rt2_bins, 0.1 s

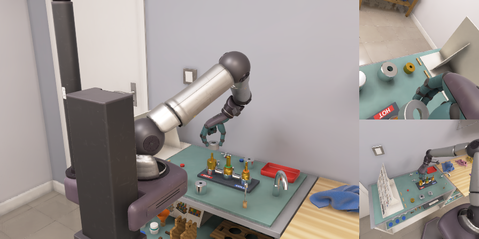R 546 49 177, 1 0 -100, -50 87 0, 41, tips 15 16 124, 24 72 125, 7 73 125, -10 43 56, -22 42 51. Base. Camera -608 -609 724, 77 56 -32, 58 -81 -1

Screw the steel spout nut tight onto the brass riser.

0 130 116 125 127 128 152 186 128 128 128 128 128 128 128 128 128 128 128 128 128 128 128 128 128 128
